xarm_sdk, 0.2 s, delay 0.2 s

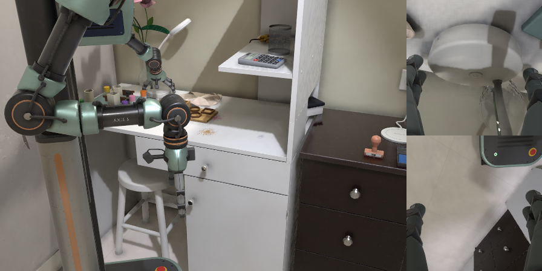R 204 -259 846, 0 0 -100, 0 100 0, 126, tips 0 -75 146, 12 74 147, -12 74 147. L 212 783 779, 8 57 -82, -99 12 -2, 126, tips 0 75 146, 12 -73 146, -12 -73 147. Base. Camera 135 -1198 1462, 13 89 -43, 99 -15 -2
right.set_servo_cartesian([203.8, -259.3, 846.1, -179.9, 0.0, 180.0])
right.set_gripper_position(850)
right.move_thumb(0.0, -74.9, 145.6)
right.move_index(11.5, 73.6, 146.7)
right.move_middle(-11.5, 73.6, 146.7)
left.set_servo_cartesian([211.9, 782.7, 778.8, -178.9, 35.0, -96.5])
left.set_gripper_position(850)
left.move_thumb(0.0, 74.6, 145.6)
left.move_index(11.5, -73.1, 146.4)
left.move_middle(-11.5, -73.1, 146.7)
base.move(0.0, 0.0, 0.0)

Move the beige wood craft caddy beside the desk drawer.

right.set_servo_cartesian([203.0, -259.4, 846.4, -180.0, 0.0, 180.0])
left.set_servo_cartesian([215.8, 763.5, 814.3, -173.1, 33.3, -93.1])
left.move_index(11.5, -73.0, 146.6)
left.move_middle(-11.5, -73.1, 146.9)
